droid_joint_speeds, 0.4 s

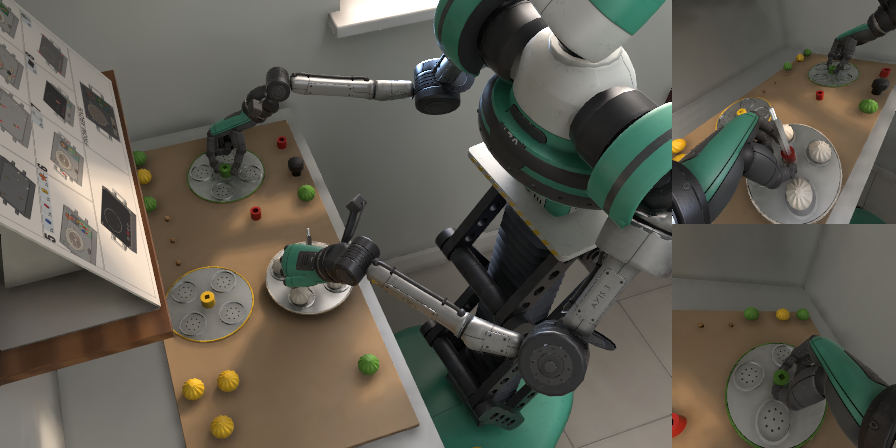R joints -8 23 28 96 37 -55 20, 437 -476 30, 26 34 -91, 79 -62 0, 10, tips 15 29 124, 16 63 125, 7 44 66, -10 40 59, -21 40 53. L joints 38 18 -64 93 46 -51 30, 399 -132 65, -26 -33 -91, -79 61 0, 16, tips 15 -25 124, 15 -67 125, 6 -45 65, -10 -42 58, -22 -41 52. Torso joints 377. Base. Camera 718 610 1152, -29 -57 -77, -89 45 0

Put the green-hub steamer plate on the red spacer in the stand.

[0.00, 0.00, 0.00, 0.00, 0.00, 0.00, 0.00, 1.00, 0.000, 0.000, 0.000, 0.000, 0.000, 0.000, 0.000, 0.003, -0.005, 0.000, 0.000, 0.000, -0.001, 0.001, -0.003, 0.00, 0.00, 0.00, 0.00, 0.00, 0.00, 0.00, 0.83, 0.000, -0.003, 0.002, 0.000, 0.000, 0.000, 0.000, 0.006, 0.017, 0.000, 0.004, 0.015, 0.000, 0.002, 0.014, 0.000, 0.000, 0.000, 0.000]
